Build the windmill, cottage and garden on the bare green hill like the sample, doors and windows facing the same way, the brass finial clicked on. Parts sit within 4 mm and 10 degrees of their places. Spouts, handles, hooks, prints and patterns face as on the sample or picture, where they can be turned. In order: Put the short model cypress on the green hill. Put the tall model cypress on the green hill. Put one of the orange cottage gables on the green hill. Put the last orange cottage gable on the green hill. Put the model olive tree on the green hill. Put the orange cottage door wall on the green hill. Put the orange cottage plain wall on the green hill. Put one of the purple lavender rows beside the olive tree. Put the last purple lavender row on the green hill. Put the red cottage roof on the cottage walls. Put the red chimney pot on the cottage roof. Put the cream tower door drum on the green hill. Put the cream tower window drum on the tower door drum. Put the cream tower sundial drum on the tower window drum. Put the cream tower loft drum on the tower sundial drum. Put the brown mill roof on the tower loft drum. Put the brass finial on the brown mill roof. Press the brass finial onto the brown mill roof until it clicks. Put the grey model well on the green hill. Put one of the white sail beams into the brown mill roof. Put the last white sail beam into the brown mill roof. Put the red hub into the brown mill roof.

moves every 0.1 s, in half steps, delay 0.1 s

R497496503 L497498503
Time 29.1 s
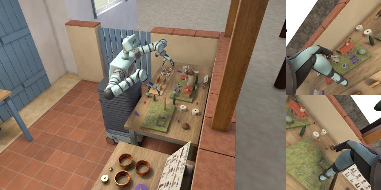C537 R510746578500600500595500470081t513490603i518589604m503590605e425725553 L549735671500600500405500530081t513510603i518411604m503410605e542711749

hold
Ri501500500
Rm501500500
Ri502500500m502500500
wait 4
R496496504
R498484520500494500500
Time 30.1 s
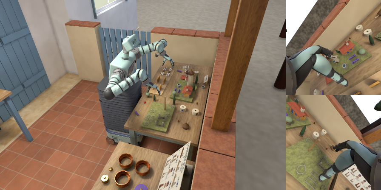C537 R510746578500600500595500470081t513490603i520589604m505590605e425725553 L549735671500600500405500530081t513510603i518411604m503410605e542711749

R499476540500486500500t500502501i500498501m500497500
R499494552500482500500t500507502i500494502m500496501
R500516557500480500500t500502501i500496501m500498500e527516494
R502524552500480500500t500504501m500499500e532532491 L499496501
R501526547500482500500t500518503i500492502m500491500e535534494
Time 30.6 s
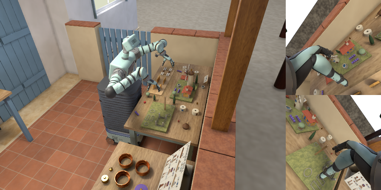C537 R511746590500600500599500484079t513493604i520583606m505587606e428722553 L549735671500600500405500530081t513510603i518411604m503410605e542711749

R501526544501484499500t500502500i500503499m500499500
R500526543501484499500t500501499i500502498m500496499
R500526543500482500500i500504498m500497499
R501528541500482500500t500500499i500499499
R501528541500484500500t500503499i501496498m500495500
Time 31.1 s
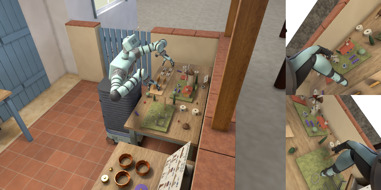C537 R512755601500600500600500501069t513499605i519580607m505580605e436730552 L549735671500600500405500530081t513510603i518411604m503410605e542711749

R501530541500484500500t500509501i500501500m500495501
R501530541501484499500t501529498i500493500m500485499
R501530541501484499500t500503500i500505498m500496500
R499530540500482500500t500499499i500498498m500498500e535548509
R499530540500482500500t499493500i500497498m500500501
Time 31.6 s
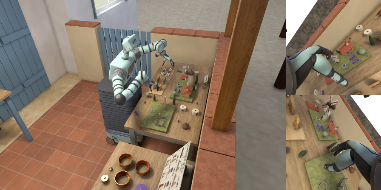C537 R513764612500600500599500517046t513514605i520576607m505570605e444739552 L549735671500600500405500530081t513510603i518411604m503410605e542711749

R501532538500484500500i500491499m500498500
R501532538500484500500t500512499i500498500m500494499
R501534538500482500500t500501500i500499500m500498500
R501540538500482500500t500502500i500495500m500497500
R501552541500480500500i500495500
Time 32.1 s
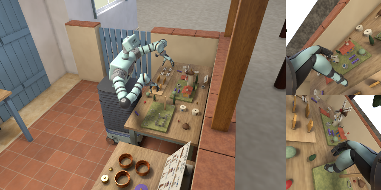C537 R514774623500600500594500533042t513514604i520571605m505567605e452751555 L549735671500600500405500530081t513510603i518411604m503410605e542711749

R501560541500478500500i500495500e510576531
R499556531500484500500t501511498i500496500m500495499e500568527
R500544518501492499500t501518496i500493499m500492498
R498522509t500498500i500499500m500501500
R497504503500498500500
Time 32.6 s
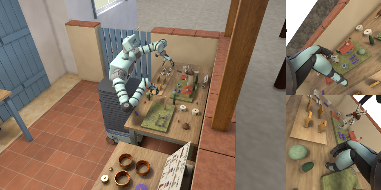C537 R514789631500600500589500546024t513525603i520562605m505560604e454767562 L549735671500600500405500530081t513510603i518411604m503410605e542711749

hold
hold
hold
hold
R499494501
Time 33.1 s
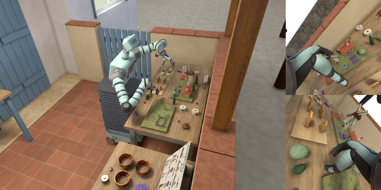C537 R514789631500600500588500547039t512514604i520564605m505565605e454768562 L549735671500600500405500530081t513510603i518411604m503410605e542711749

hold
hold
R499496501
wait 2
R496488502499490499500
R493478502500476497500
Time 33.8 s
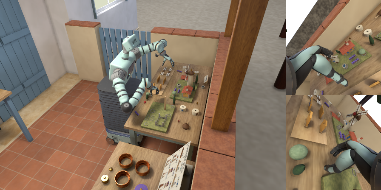C537 R514788631500600500588500548039t512514604i520564605m505565605e454768562 L549735671500600500405500530081t513510603i518411604m503410605e542711749

R490476502500464494500
R487480502500456494500
R483482501500454494500e489500498
R480486501498452493500
R477490501498450493500
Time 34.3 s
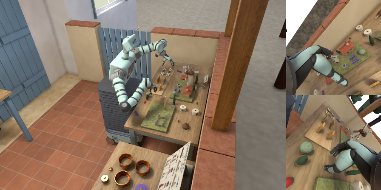C537 R511783631506600500564496577039t512514604i520564605m505565605e451765560 L549735671500600500405500530081t513510603i518411604m503410605e542711749

R477492501500450494500
R477494501500452494500
R476496500497452495500e502506504
R475496501497450495500e506508505
R476498503500450494500
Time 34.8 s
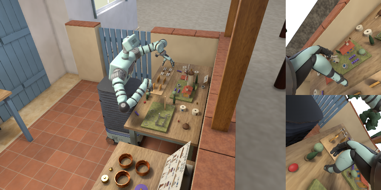C537 R505782631511599503521495598039t512514604i520564605m505565605e449765559 L549735671500600500405500530081t513510603i518411604m503410605e542710749

R476500503500450494500
R477500501498452493500
R477502501498452493500
R477504501497450495500
R479506503498452496500
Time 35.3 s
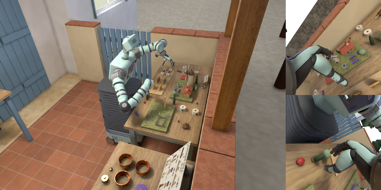C537 R499783631515599508473496596039t512514604i520564605m505565605e451765560 L549735671500600500405500530081t513510603i518411604m503410605e542710749

R480508504500452494500e523508510
R483512504498452493500e525510511
R489514503497456495500e525506511
R495516503498468496500
R497516503500480497500
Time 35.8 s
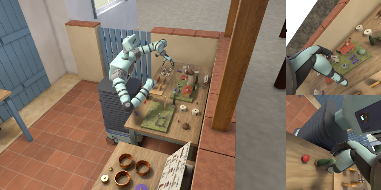C537 R495787632515598514434500575039t512514604i520564605m505565605e457766562 L550735671500600500405500530081t513510603i518411604m503410605e542710749

R497508503
hold
R499498501
hold
R499500501t500501500
R502514504m500499500
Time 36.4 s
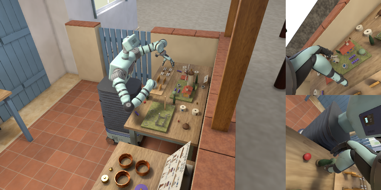C537 R495789632515598515430500571039t512514604i520564605m505565605e458767563 L549735671500600500405500530081t513510603i518411604m503410605e542710749

R505530507500498500500t500502500i500498500m500498500
R505534507t500503500m500499500 L499498501
R503530505499500499500t501508499i500496500m500497500
R502524507t500503500m500497500
R500516506t500503500m500498500
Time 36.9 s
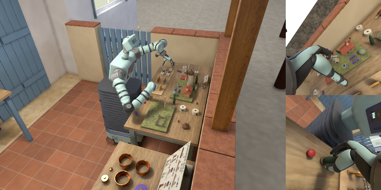C537 R497798634515598515429500570032t513519604i520562605m505563605e458773566 L550735671500600500405500530081t513510603i518411604m503410605e542711749

R500508503t500499500
Rt500502500i500499500
Rt500499500i501500500m500499500
Rt500501500i500498500m500498500
Rt500504500i500495500m500496500
Rm500496500
Ri500495500m500496500
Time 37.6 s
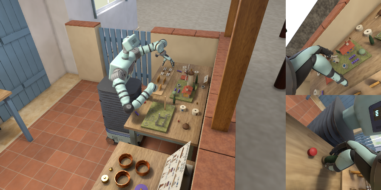C537 R497800634515598515429501570027t513520604i520558605m505560605e457774567 L550735671500600500405500530081t513510603i518411604m503410605e542711749

Rt500503500i500495500m500496500
Rt500503500i500495500m500496500
Rt500501500m500496500
Rt500498500i500500499m500496500
Rm500496500
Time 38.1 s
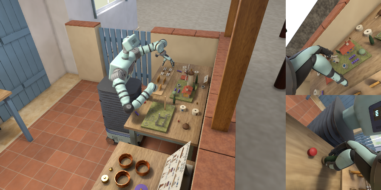C537 R497799634515598515429501570017t513524605i520553606m505554605e457774567 L550735671500600500405500530081t513510603i518411604m503410605e542711749

Ri500501500m500496500
Rt500505499i500498500m500501500
Rt500510498i499495499m500499499
R499494501t500507499i499497499m500500499
R499486501i500497499m500498499
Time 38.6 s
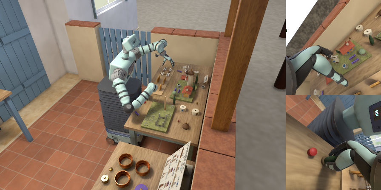C537 R497799634515598515429501570016t513523604i520552605m505552605e457774567 L550735671500600500405500530081t513510603i518411604m503410605e542711749

R497474500t501505499i500497499m500497499
R497464500t501507498i500496499
R499462501i499496499e515484495
R499476501m500496498
Rt500507498i499495499
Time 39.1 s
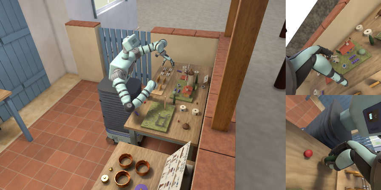C537 R497793634515598514429501571015t513524604i520552605m505552605e460770565 L549735671500600500405500530081t513510603i518411604m503410605e542711749

R499496501
Rt501508498
R500494503
R510478504500502500500t501509498
R524458506500506500500
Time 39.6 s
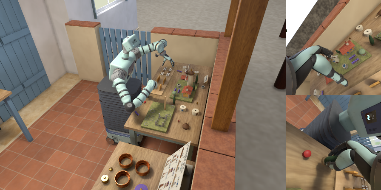C537 R497792634515598514429501570015t513524604i520551605m505552604e460770565 L549735671500600500405500530081t513510603i518411604m503410605e542711749

R548450506500514500500
R571448504500520503500t501509498
R585456498500524503500t501510498m500496499
R593468489500526500500i499494498e545482521
R595476477501526499500e537488522
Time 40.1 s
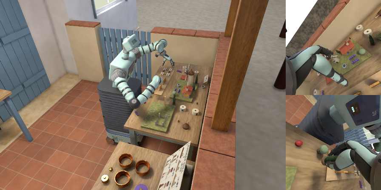C537 R513780634515598512440499580015t513524604i520551605m505552605e472761567 L550735671500600500405500530081t513510603i518411604m503410605e542711749

R592482466499526499500t501510497m500495498e532484518
R585486453499526499500
R580490440499526499500
R571496429499526499500
R558498420499526499500
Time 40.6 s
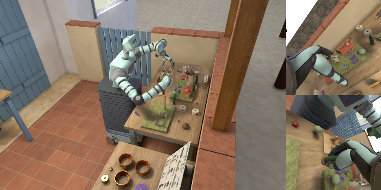C537 R538776623517598508461499592015t513524604i520551605m506552605e480756571 L550735671500600500405500530081t513510603i518411604m503410605e542711749

R544500411499526499500
R533504403499526499500
R518508401500528500500
R506512401499528501500
R493516400497526500500
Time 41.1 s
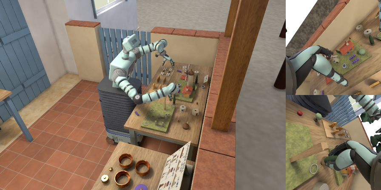C537 R550777598518598505485498599015t513524604i520551605m506552605e479752568 L550735671500600500405500530081t513510603i518411604m503410605e542710749

R482522403499524499500
R475534414497522500500
R472542429499518501500
R477540453499512501500
R484532475
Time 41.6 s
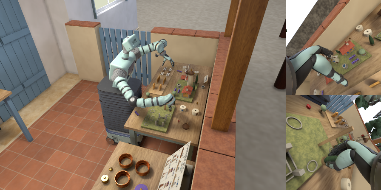C537 R545786572517599501507498600015t513524604i520551605m506552605e469754563 L549735671500600500405500530081t513510603i518411604m503410605e542710749

R492518491
hold
hold
hold
hold
hold
